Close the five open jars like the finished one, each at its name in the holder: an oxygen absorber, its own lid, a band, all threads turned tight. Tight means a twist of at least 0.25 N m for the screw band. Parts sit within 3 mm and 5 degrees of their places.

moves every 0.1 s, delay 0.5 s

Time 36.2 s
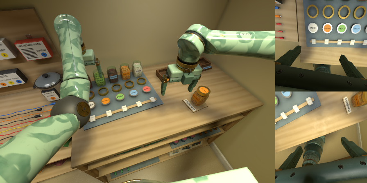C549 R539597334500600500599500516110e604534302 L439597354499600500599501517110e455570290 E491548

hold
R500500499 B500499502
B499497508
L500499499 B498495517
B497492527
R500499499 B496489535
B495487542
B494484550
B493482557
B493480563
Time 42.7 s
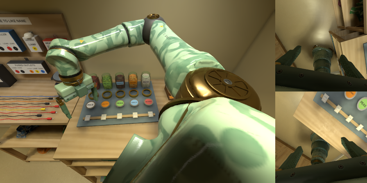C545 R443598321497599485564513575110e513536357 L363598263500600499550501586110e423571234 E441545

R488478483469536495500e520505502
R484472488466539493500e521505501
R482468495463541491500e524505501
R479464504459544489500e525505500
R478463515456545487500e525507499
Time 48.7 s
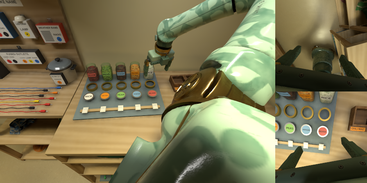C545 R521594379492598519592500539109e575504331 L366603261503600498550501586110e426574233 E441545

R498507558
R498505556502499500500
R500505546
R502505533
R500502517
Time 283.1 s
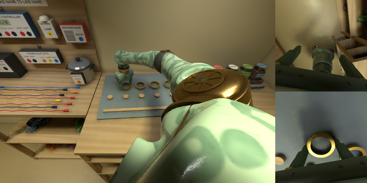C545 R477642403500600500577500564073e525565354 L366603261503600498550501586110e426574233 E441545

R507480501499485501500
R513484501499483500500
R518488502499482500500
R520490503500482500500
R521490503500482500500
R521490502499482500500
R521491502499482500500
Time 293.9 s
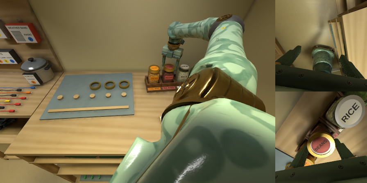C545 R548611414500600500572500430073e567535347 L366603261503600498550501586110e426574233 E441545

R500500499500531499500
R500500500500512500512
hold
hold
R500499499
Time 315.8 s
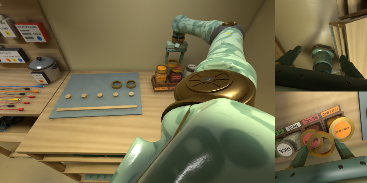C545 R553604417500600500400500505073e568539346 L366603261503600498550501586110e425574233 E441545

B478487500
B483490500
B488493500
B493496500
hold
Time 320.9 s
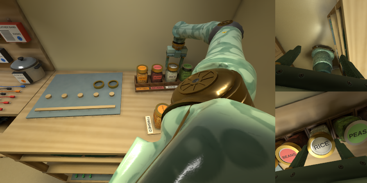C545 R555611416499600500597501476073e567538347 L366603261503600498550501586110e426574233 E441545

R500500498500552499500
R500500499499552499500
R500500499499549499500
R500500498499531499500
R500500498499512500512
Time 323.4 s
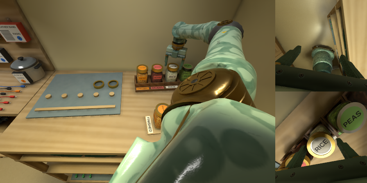C545 R555611416500600500596500473085e568538347 L366603261503600498550501586110e426574233 E441545

R500499499500445500500
R501499500500446500500
R500500500499446500500
R500500499499447501500
R500500499500447501500
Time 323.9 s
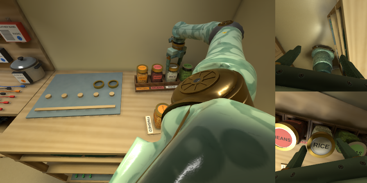C545 R555611416499600500574500567085e568538347 L366602260503600498550501586110e426574233 E441545

R501499500500447501500
R501499500500446500500
R500499500500446500500
R500500500500446501500
R501500499499447501500
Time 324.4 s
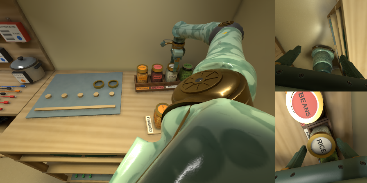C545 R555611416500600500484500599085e568538347 L366602261503600498550501586110e426573233 E441545

R500499499499446501500
R500499500500450501500
R500500500500468500500
R500500499500489500500
R500499499
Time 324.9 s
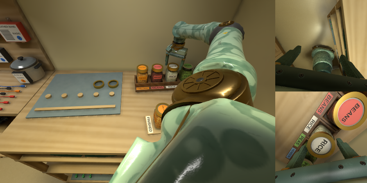C545 R555611416500600500408500539085e568539347 L366602261503600498550501586110e426573233 E441545

hold
hold
R500500500500500500480
hold
hold
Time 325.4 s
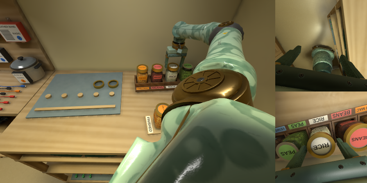C545 R555611416500600500400500492085e568539347 L366602260503600498550501586110e426573233 E441545

hold
R501500500500504500500
R501500500500523500500
R501500500501543499500
R501500500501552499500
R501500499500554499500
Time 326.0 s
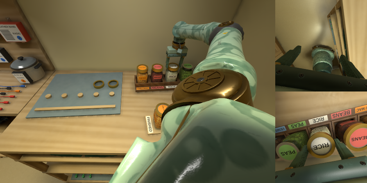C545 R555611416500600500400500492073e568539347 L366602261503600498550501586110e426573233 E441545

R501500499500555499500
R501500499500555498500
R501500499500555498500e500504500 Le500499500
R501500499500555499500
R501500499499555499500
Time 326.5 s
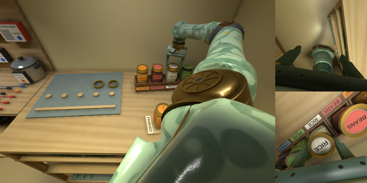C545 R555611416499600500415499552073e568538347 L366602261503600498550501586110e426573233 E441545

R501500499500555499500
R501500499500554499500
R501500499500554499500
R501500499500555499500
R501500499500555499500
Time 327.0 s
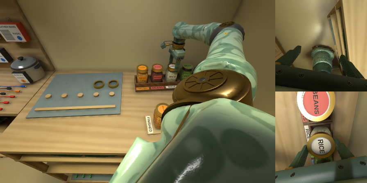C545 R555611416500600501501499600073e568539347 L366603261503600498550501586110e426574233 E441545

R501500499500549499500
R501500499500543499500
R501500499500536498500
R501500499500529499500
R502500500501517499500
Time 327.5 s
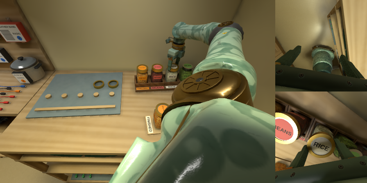C545 R555611416500600500585500552073e568539347 L366603261503600498550501586110e426574233 E441545

R502500501501508499504
hold
hold
hold
hold
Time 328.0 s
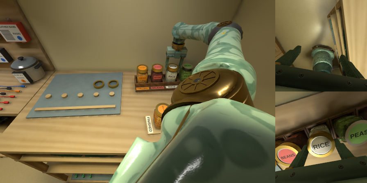C545 R555611416500600499600500491073e568538347 L366603261503600498550501586110e426574233 E441545

R501500500500494500500
R501500499500487500500
R500500500500488500500
R500500500500495500513
hold
hold
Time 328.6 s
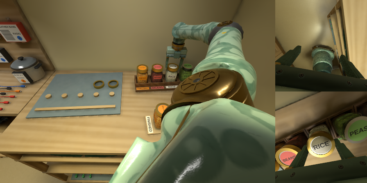C545 R555612416500600500600500491073e568538347 L366603261503600498550501586110e426574233 E441545

hold
R500497499
R499489500500499500500
R497481500500496500500
R489484498500491500503
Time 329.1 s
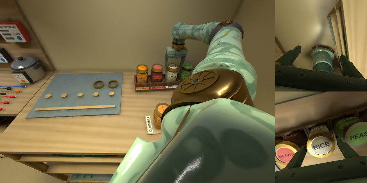C545 R555612416500600500600500501086e568538347 L366603261503600498550501586110e426574233 E441545

R479491496500485500500
R472497496500482500500
R470499497500481500500
R471500496500481500500
R470499496500481500500
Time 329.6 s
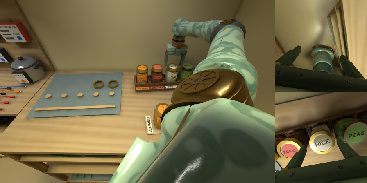C545 R552606416500600500600500508089e569537346 L366603261503600498550501586110e426574233 E441545

R470499496500481500500
R471500496500481501500
R471500496500481501500
R470499496500481500500
R470499496500481500500
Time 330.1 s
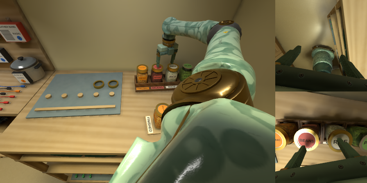C545 R537605414501600500591499542089e566539348 L366603261503600498550501586110e426574233 E441545

R470500496500481500500
R470500496500481500500e485505507
R471500496500481500500
R471498496500480501500
R470500496500481500500
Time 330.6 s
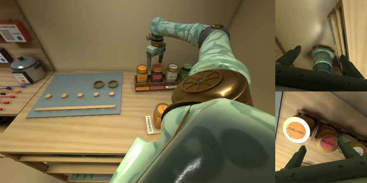C545 R521605412500600500571500571089e560543351 L366603261503600498550501586110e426574233 E441545

R470499496500481500500
R470500496500481500500
R471500496500481500500
R471501496500482501500
R472507496500484501500
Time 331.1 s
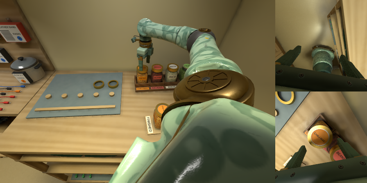C545 R505606410500600500541500591089e551547354 L366603261503600498550501586110e426574233 E441545

R475516497500487500500
R483531497500493500500
R491542498500498500500
R497540499
R500530500
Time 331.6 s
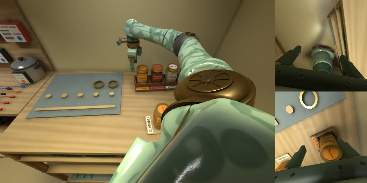C545 R489607407500600500508500600089e540551356 L366603261503600498550501586110e426574233 E441545

R500516500
hold
R500499499
hold
hold
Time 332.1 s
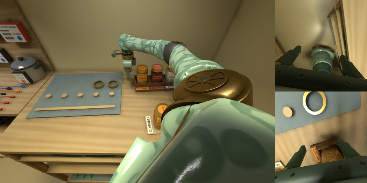C545 R484625407500600500501500600089e533558355 L366603261503600498550501586110e426574233 E441545

B502501500
B505503500
B508505500
B511506500
B514508500
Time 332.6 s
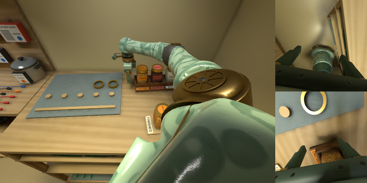C545 R484627407500600500502500600089e533559355 L366603261503600498550501586110e426574233 E441545

B517510500
B519511500
B521513500
B523514499
B525515499
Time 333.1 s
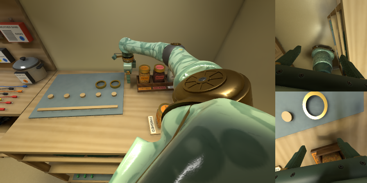C545 R483627407500600500502500600089e533559355 L366603261503600498550501586110e426574233 E441545

B526515500
B527516500
B527516500
B527516500
B526515500
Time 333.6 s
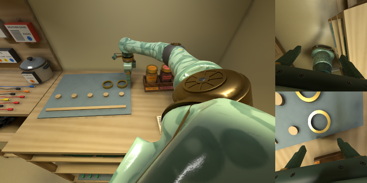C545 R483627407500600500502500600089e533559355 L366603261503600498550501586110e426574233 E441545

B526515499
B525514499
B523513500
B520512500
B518511500
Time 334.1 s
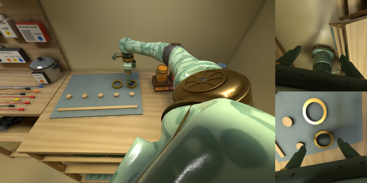C545 R484627407500600500502500600089e533559355 L366603261503600498550501586110e426574233 E441545

B515509500
B513508500
B510506500
B506504500
B503502500
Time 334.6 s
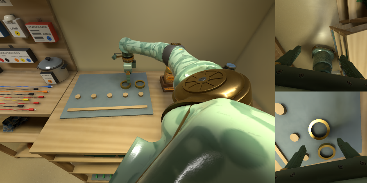C545 R484627407500600500502500600089e533559355 L366603261503600498550501586110e426574233 E441545

hold
hold
hold
R500506500
R500513500500499500500
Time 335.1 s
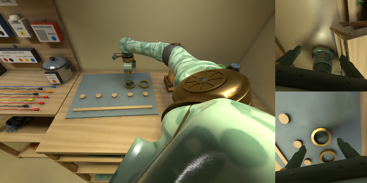C545 R484627407500600500502500600089e533559355 L366603261503600498550501586110e426574233 E441545

R500515500
R500512501500499500500
R500506500500499500500
hold
hold
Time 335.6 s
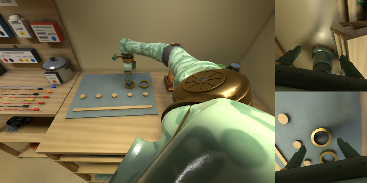C545 R483629407500600500501500600089e532560355 L366603261503600498550501586110e426574233 E441545

hold
R501508500
R501515500
R501516499
R500513499
R500511500
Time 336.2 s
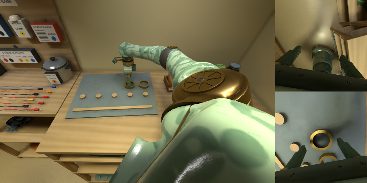C545 R483633407500600500500500600089e531562355 L366603261503600498550501586110e426574233 E441545

R500509500
R500505500
R500502499
hold
R501499500
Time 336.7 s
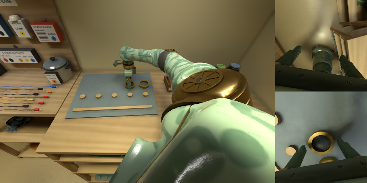C545 R484640407500600500500500600089e528565354 L366603261503600498550501586110e426574233 E441545

hold
R500499500500500500478
hold
hold
hold
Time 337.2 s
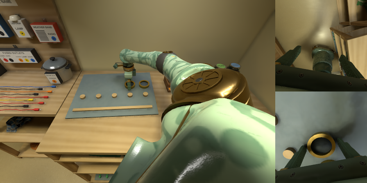C545 R484642407500600500500500600089e528566353 L366603261503600498550501586110e426574233 E441545

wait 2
R502489500500496500500
R505478500500491500500
R514475501500487500500
R523477503500484500500
R528479504499482500500
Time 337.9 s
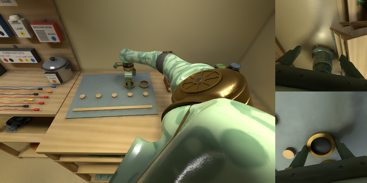C545 R484642407500600500500500600073e527566353 L366603261503600498550501586110e426574233 E441545

R530479504499481500500
R530480505499482501500
R530481505499482500500
R530481505500482500500
R530481504500482500500
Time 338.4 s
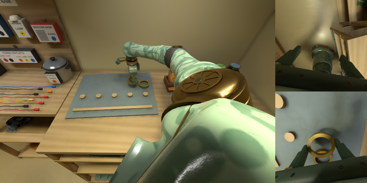C545 R492631408500600500475500597073e538559355 L366603261503600498550501586110e426574233 E441545

R531481504499482500500
R530480505499482500500
R530480505500482500500
R530481504500482500500
R530481504499482500500
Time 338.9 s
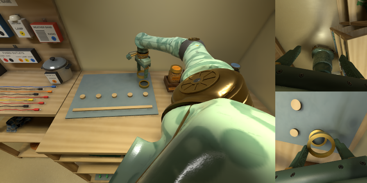C545 R508620411500600500444500583073e550552353 L366603261503600498550501586110e426574233 E441545

R530481505499482500500
R529484505500483500500
R529487504500484500500
R530491504500484500500
R532495505500483500500
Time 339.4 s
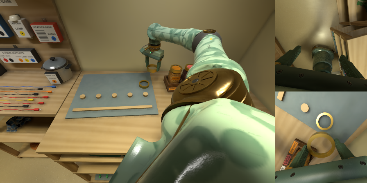C545 R524610414500600500419500559073e559545351 L366603261503600498550501586110e426574233 E441545

R534497506500483500500
R534498506500483500500
R531499505500484500500
R524499503500487500500
R514499502500492500500
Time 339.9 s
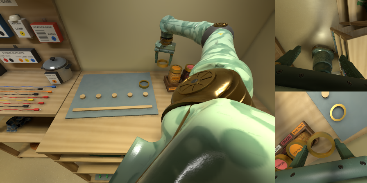C545 R541604417500600500405500531073e564540349 L366603261503600498550501586110e426574233 E441545

R505499500
hold
hold
hold
B497499500
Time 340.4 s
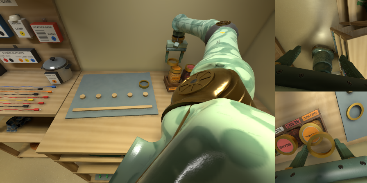C545 R555603420500600500400500506073e565539348 L366603261503600498550501586110e426574233 E441545

B493496500
B487492500
B482489500
B477487500
B473485499
B469482499
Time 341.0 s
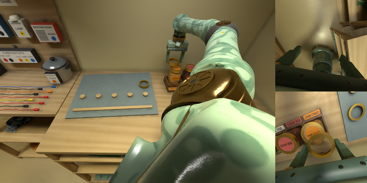C545 R555603419500600500400500506073e566539348 L366603261503600498550501586110e427574233 E441545

B465480500
B463479500
B460478499
B459477499
B459476500
